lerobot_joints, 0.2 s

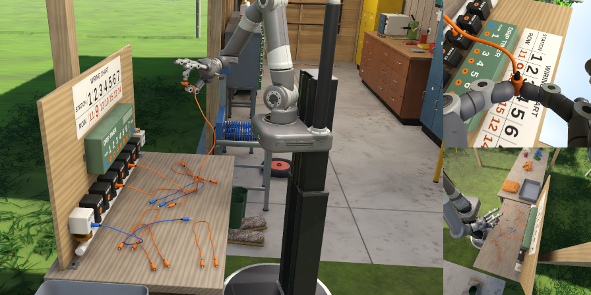R joints 44 6 -18 135 -74 -99 61, 450 -161 530, 78 55 -29, 16 29 95, 5, tips 0 -16 159, 30 94 176, 0 13 162, -30 95 177. Torso joints 943. Base. Camera 589 1739 1005, -15 -91 -38, -99 15 3
{"j1.pos": 43.6, "j2.pos": 5.8, "j3.pos": -18.0, "j4.pos": 135.1, "j5.pos": -74.4, "j6.pos": -98.8, "j7.pos": 61.2, "grip.pos": 4, "thumb_x.pos": 0.0, "thumb_y.pos": -15.6, "thumb_z.pos": 159.0, "index_x.pos": 30.3, "index_y.pos": 94.1, "index_z.pos": 176.4, "middle_x.pos": 0.0, "middle_y.pos": 13.2, "middle_z.pos": 161.5, "ring_x.pos": -30.3, "ring_y.pos": 95.0, "ring_z.pos": 176.6, "t1.pos": 943.4, "forward.pos": 0.0, "left.pos": 0.0, "turn_left.pos": 0.0}

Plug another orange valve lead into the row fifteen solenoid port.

{"j1.pos": 43.3, "j2.pos": 13.7, "j3.pos": -18.8, "j4.pos": 133.6, "j5.pos": -76.9, "j6.pos": -95.7, "j7.pos": 51.5, "grip.pos": 0, "thumb_x.pos": 0.0, "thumb_y.pos": 7.3, "thumb_z.pos": 142.0, "index_x.pos": 30.3, "index_y.pos": 93.2, "index_z.pos": 176.5, "middle_x.pos": 0.0, "middle_y.pos": -21.9, "middle_z.pos": 132.6, "ring_x.pos": -30.3, "ring_y.pos": 94.3, "ring_z.pos": 176.7, "t1.pos": 943.4, "forward.pos": 0.1, "left.pos": 0.0, "turn_left.pos": 0.0}
